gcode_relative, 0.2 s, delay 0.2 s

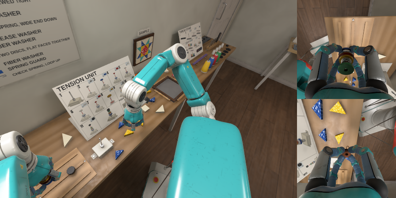R 393 -69 127, 0 0 -100, -42 91 0, 16, tips 0 -15 123, 15 0 123, 0 15 123, -15 0 123. L 564 239 149, -1 1 -100, 93 38 0, 33, tips 0 23 123, 23 0 123, 0 -24 123, -23 0 123. Camera 265 248 676, 15 -67 -73, -94 -33 10

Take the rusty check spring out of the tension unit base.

T1 G91 G1 X-9.9 Y-9.8 Z-40.6 A0.0 B0.0 C0.0 S1.1
T2 G91 G1 X0.0 Y0.0 Z0.0 A0.0 B0.0 C0.0 S18.0
T2 M100 (index) 1.9 0.0 -0.1
T2 M100 (middle) 0.0 -2.4 1.0
T2 M100 (ring) -1.6 0.0 0.9
